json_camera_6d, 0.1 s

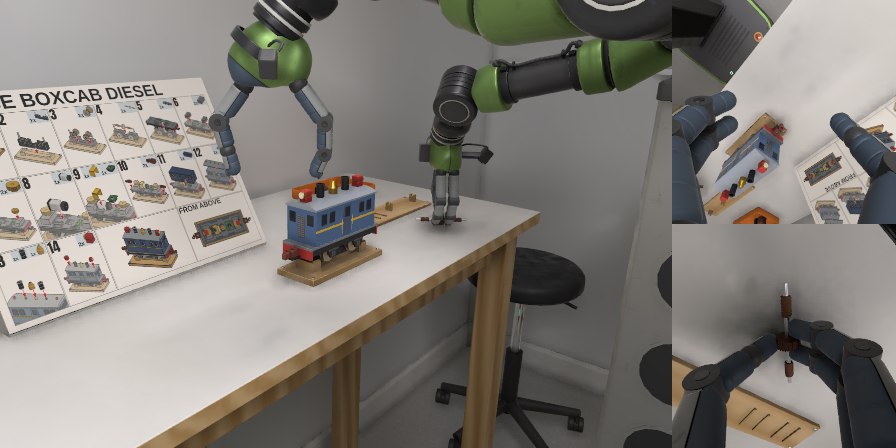R 194 -16 1108, -1 95 30, 5 30 -95, 7, tips 0 -13 145, 12 11 147, -12 10 147. L -70 -71 685, 1 95 32, -100 1 2, 79, tips 0 49 145, 12 -47 147, -12 -47 146. Base. Camera 351, 2 -95 -31
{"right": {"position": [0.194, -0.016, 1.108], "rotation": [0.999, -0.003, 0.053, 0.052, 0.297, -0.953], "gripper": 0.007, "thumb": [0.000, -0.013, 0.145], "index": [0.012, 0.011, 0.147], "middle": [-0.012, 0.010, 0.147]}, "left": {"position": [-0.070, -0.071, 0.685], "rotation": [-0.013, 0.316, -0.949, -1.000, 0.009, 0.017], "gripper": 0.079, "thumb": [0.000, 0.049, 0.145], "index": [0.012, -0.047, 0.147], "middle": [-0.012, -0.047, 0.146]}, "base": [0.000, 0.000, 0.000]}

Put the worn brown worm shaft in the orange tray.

{"right": {"position": [0.194, -0.035, 1.101], "rotation": [0.999, -0.003, 0.052, 0.051, 0.297, -0.954], "gripper": 0.000, "thumb": [0.000, 0.000, 0.139], "index": [0.012, 0.002, 0.143], "middle": [-0.012, 0.000, 0.142]}, "left": {"position": [-0.070, -0.071, 0.685], "rotation": [-0.013, 0.316, -0.949, -1.000, 0.009, 0.017], "gripper": 0.080, "thumb": [0.000, 0.049, 0.145], "index": [0.012, -0.048, 0.147], "middle": [-0.012, -0.048, 0.146]}, "base": [0.000, 0.000, 0.000]}
